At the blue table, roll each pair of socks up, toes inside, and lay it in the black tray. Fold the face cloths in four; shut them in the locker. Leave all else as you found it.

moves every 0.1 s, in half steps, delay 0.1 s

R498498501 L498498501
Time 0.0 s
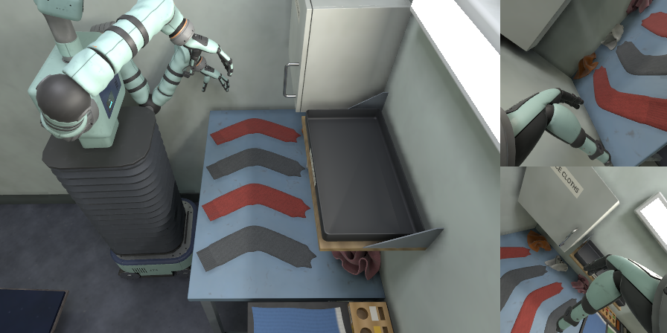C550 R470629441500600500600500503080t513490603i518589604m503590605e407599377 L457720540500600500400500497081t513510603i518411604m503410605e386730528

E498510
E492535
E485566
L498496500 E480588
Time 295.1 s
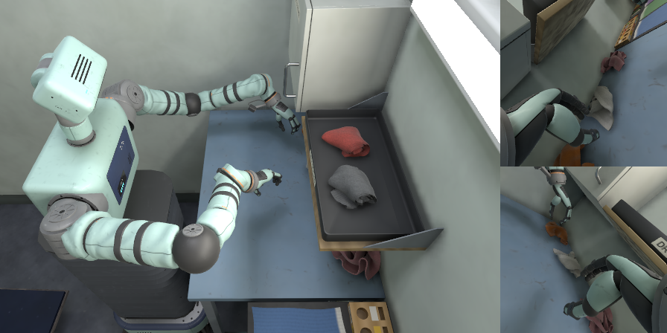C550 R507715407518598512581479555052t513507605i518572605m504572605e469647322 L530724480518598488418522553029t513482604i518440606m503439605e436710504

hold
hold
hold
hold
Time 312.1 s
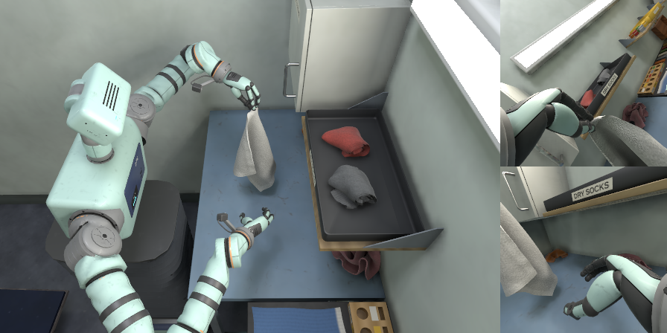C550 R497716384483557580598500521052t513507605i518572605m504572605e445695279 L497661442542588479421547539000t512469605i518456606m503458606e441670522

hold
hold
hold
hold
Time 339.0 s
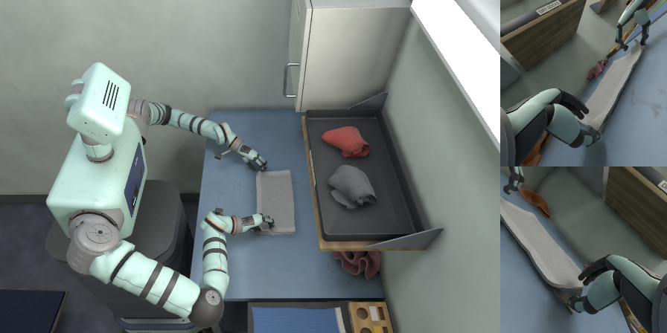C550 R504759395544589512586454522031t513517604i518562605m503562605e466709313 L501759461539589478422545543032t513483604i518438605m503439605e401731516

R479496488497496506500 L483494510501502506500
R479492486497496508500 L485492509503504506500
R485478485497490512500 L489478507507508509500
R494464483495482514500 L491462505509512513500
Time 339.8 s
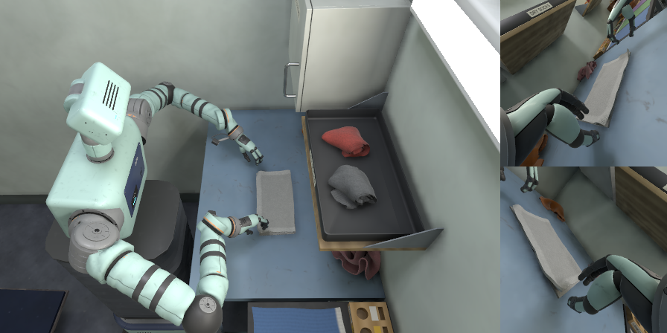C550 R498750389527596511587471540031t513517604i518562605m503562605e467692303 L496750465523596484423529557032t513483604i518438605m503439605e408712527

R497472490497488512500 L496472500505510509500
R498488496
hold
hold
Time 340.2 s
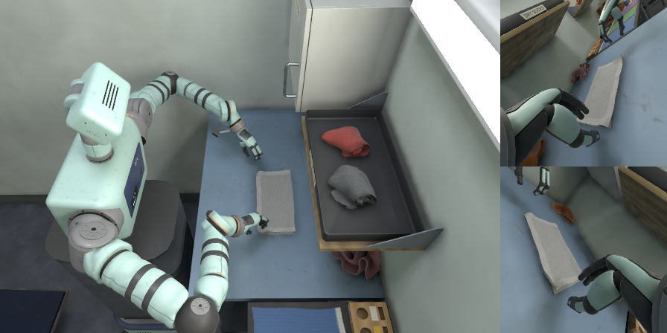C550 R498745387518598511585479549031t513517604i518562605m503562605e466682300 L495744465516598487425521563032t513483604i518438605m503439605e412703530

R516498483500494500500 L511496469504510502500e535520487
R531498467500486500500 L522494440508522505500e571528473
R538498459500484500500 L527494428509526507500
R538498457500484500500 L527494428509524507500
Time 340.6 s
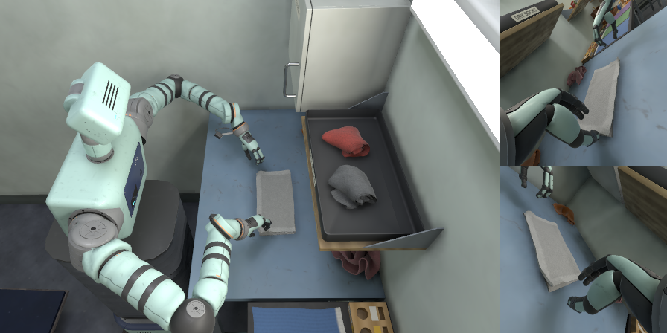C550 R501745384517598511582479553031t513517604i518562605m503562605e464680297 L497744459513598488431518570032t513483604i518438605m503439605e420707527

R536498459500484502500 L525492428510524505500
R536496461498486502500 L525492430510526505500
R536496463498486500500 L525494430507526507500
R536496463500484500500e500462504 L525494430507524507500
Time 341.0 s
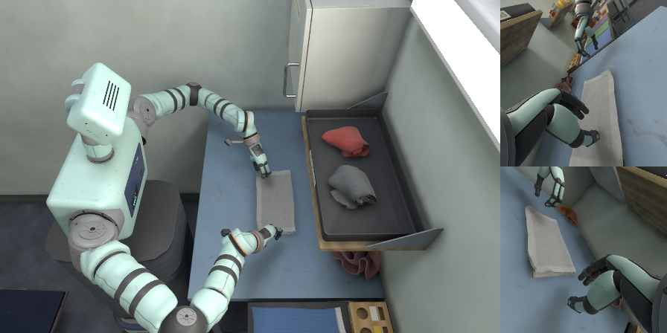C550 R510745375515598512576481563031t513517604i518562605m503562605e461674292 L504744443506600494445509583032t513483604i518438605m503439605e438709518

R536498461500484502500 L525492430508524505500
R536498461500486502500 L525494430510524505500
R536496463500486500500 L521504428512524503500
R538496463498484500500 L515514425512524501500
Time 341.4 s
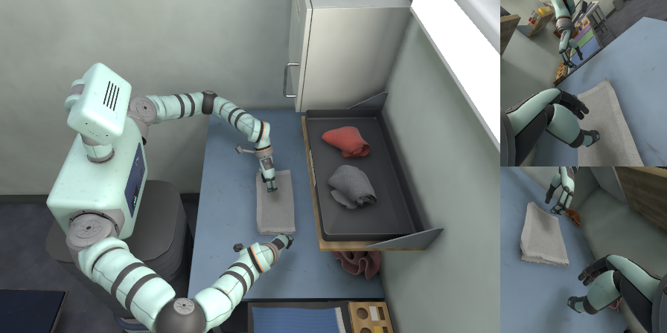C550 R518745366513598514568481571031t513517604i518562605m503562605e461665294 L510743428500600500462500592032t513483604i518438605m503439605e454709504

R538496463498484500500 L513518425512524501500
R533496467498486500500 L515518425512524501500
R518496480 L513516425512524501500
L513516425514524501500
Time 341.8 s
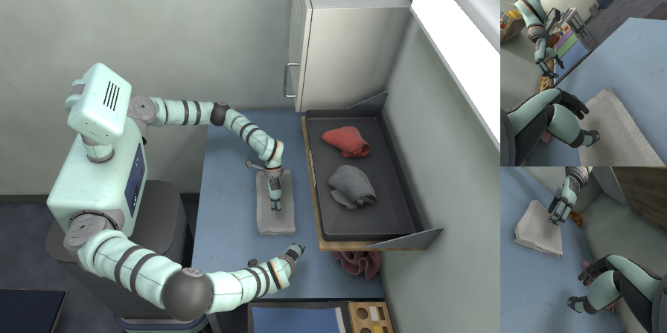C550 R527745358511598515559482579031t513517604i518562605m503562605e466655305 L514748412499600510480490597032t513483604i518438605m503439605e466709486

R498496500 L513518425514524501500
L513518429512522501500
L506522458506512499500
L499526492
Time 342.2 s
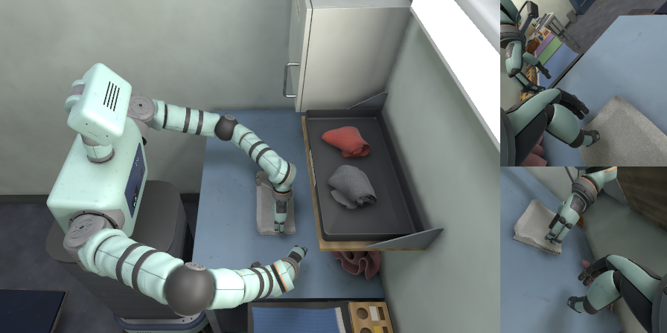C550 R528745357511598514558482579031t513517604i518562605m503562605e466654306 L517753395499598520499480598032t513483604i518438605m503439605e472706465

L497526506
L497526508
L498518504
L498510502
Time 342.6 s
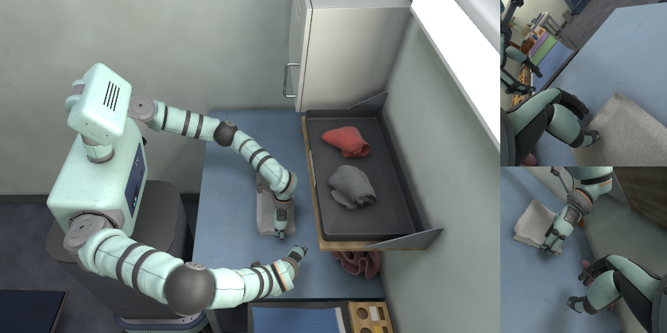C550 R528745357511598514558482579031t513517604i518562605m503562605e466654306 L517759394500598521500479598032t513483604i518438605m503439605e471709462

L498506502500500500500
L498504502
L498502502
hold
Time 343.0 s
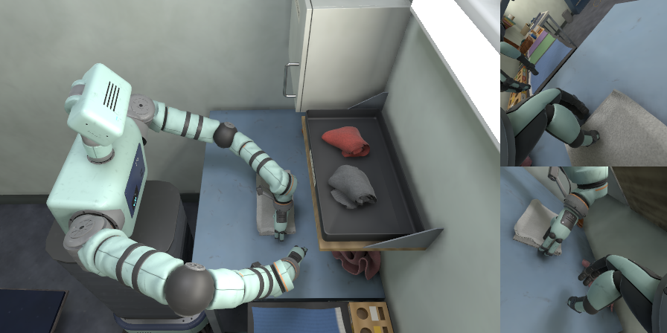C550 R528745357511598514558482579031t513517604i518562605m503562605e466654306 L517761394500598521500479598032t513483604i518438605m503439605e471711462

hold
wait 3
R496496504 L498496504
hold
L498496504
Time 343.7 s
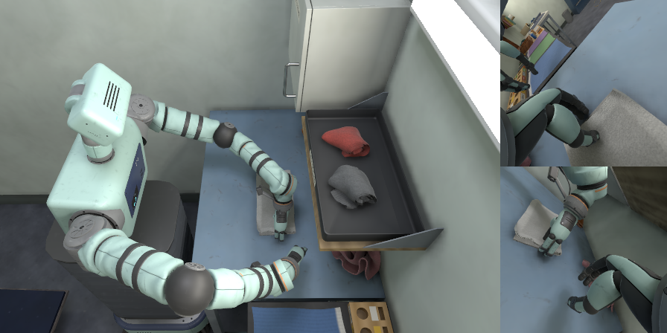C550 R528745358511598514558482579031t513517604i518562605m503562605e466654306 L517762395500598521500479598032t513483604i518438605m503439605e471711462

hold
R498498502
Lt500498500i500502500m500502500
Lt500496500i500504500m500504500
L498498504t500496500i500504500
Lt500496500i500504500m500504500
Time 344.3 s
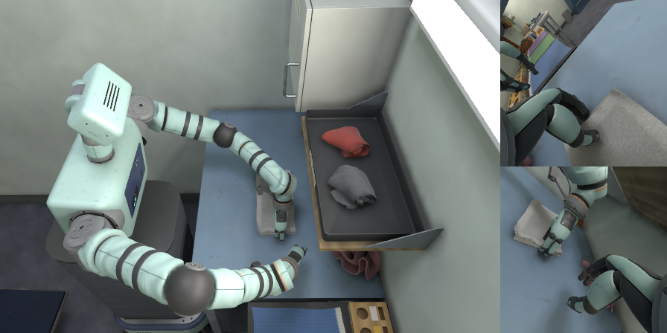C550 R528745358511598514558482579031t513517604i518562605m503562605e466654306 L517762395500598521500479598029t513482604i518440605m503440605e471711462

L498498504t500496500i500504500m500504500
Li500504500m500504500
L498498504t500496500i500504500m500504500
Li500504500m500504500
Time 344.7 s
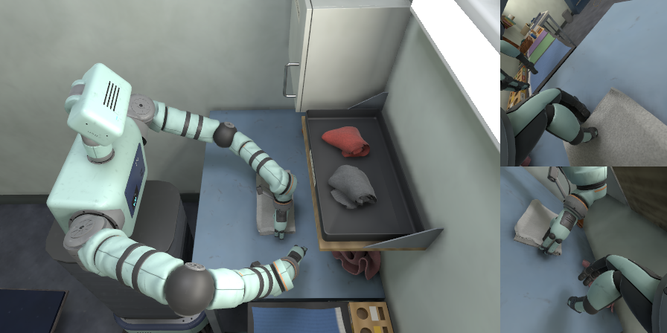C550 R528745358511598514558482579031t513517604i518562605m503562605e466654306 L517762395500598521500479598020t513477604i518445605m503445605e471711463

L498498504t500496500i500505500m500504500
Lt500496500i500505500m500504500
L498496504t500496500i500505500m500505500
L498498504t500496500i500505500m500505500
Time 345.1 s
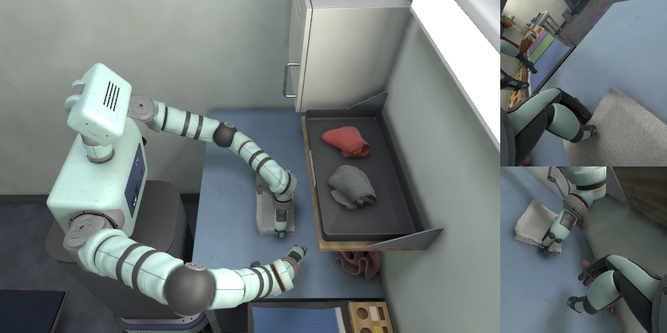C550 R528745358511598514558482579031t513517604i518562605m503562605e466654306 L517762396500598521500479598012t513474604i518449605m503449605e471711463

L498498504t500495500i500505500m500505500
L498498504t500495500i500506500m500505500
L498498504t500495500i500506499m500505500
L498498504t500494500i500507499m500506500
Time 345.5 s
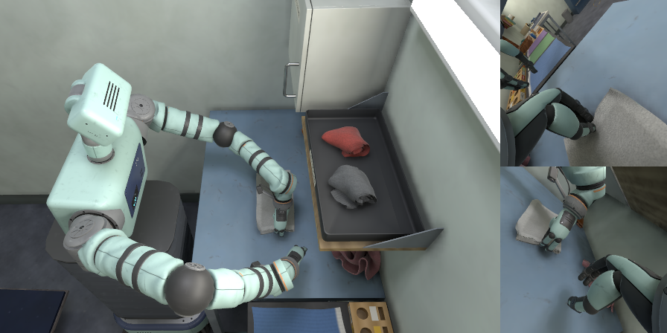C550 R528745358511598514558482579031t513517604i518562605m503562605e466654306 L517762396500598521500479598003t513470605i518454606m503454606e471711464

Lt500493499i500507498m500506499
Lt500492499m500506499
Lt501488496i499506498m501506497
Lt502475489i498513494m502510495
